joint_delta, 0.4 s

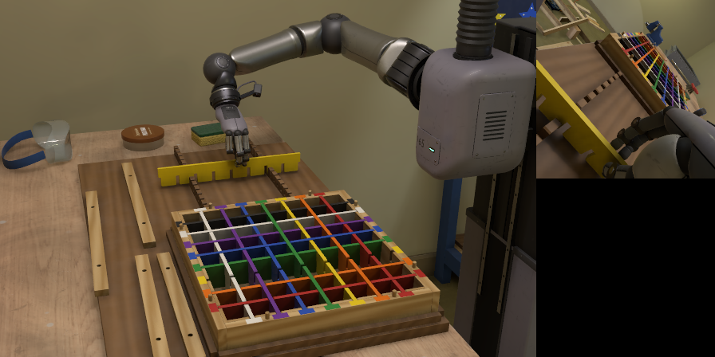R joints 126 79 46 99 -43 -72 -84, 413 -267 64, 0 8 -100, 0 100 8, 12, tips 13 27 104, 20 52 105, 5 52 106, -9 34 55. Torso joints 760. Base. Camera 753 1100 636, -26 -88 -40, -96 28 0

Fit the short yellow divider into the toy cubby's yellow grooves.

R500501500501499501500490t500504500i500494500m500494500r500499500 B500500500
